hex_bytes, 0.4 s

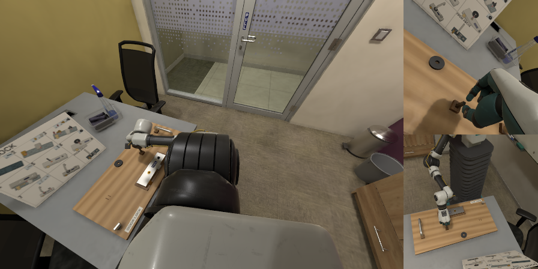R -377 684 461, 0 100 0, -92 0 38, 1, tips 16 34 123, 17 58 124, 6 43 73, -10 40 65, -21 39 59. Base. Head -83 51. Camera 796, 0 78 63, 100 0 0

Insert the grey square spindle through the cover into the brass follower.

7C7873846800800800E5A801810805800800800800800800800800800800800800800800800800800
